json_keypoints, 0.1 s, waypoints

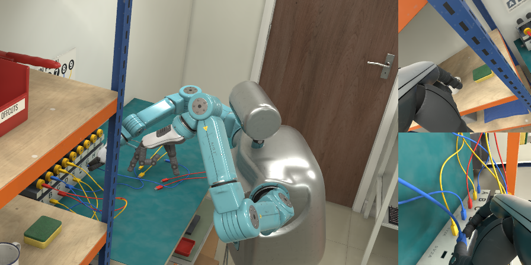R 666 -254 858, 62 -23 -75, 34 94 -1, 5, tips 18 33 107, 18 59 108, 6 46 62. L 475 299 1210, 0 0 -100, -100 0 0, 72, tips 15 12 123, 16 -105 124, 6 -44 74. Base. Camera 565 1471 1938, -14 -88 -46, -99 9 14
{"right": {"points": [591.8, -226.0, 948.5, 661.7, -265.6, 858.5, 670.1, -242.3, 858.2], "thumb": [18.3, 32.6, 106.9], "index": [18.1, 59.0, 108.5], "middle": [6.2, 45.7, 62.3]}, "left": {"points": [475.0, 299.3, 1330.2, 429.2, 299.2, 1210.1, 521.1, 299.2, 1210.2], "thumb": [15.2, 12.3, 123.0], "index": [15.5, -105.4, 123.8], "middle": [6.1, -43.8, 74.3]}, "base": [0.0, 0.0, 0.000]}

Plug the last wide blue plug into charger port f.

{"right": {"points": [591.8, -226.1, 928.5, 662.5, -263.5, 838.6, 669.3, -244.7, 838.3], "thumb": [18.8, 41.7, 101.8], "index": [20.4, 48.0, 102.5], "middle": [6.2, 45.7, 62.4]}, "left": {"points": [475.3, 299.2, 1330.1, 429.2, 299.2, 1210.2, 521.2, 299.2, 1210.1], "thumb": [15.2, 12.0, 123.1], "index": [15.9, -105.7, 124.2], "middle": [6.1, -43.8, 74.2]}}
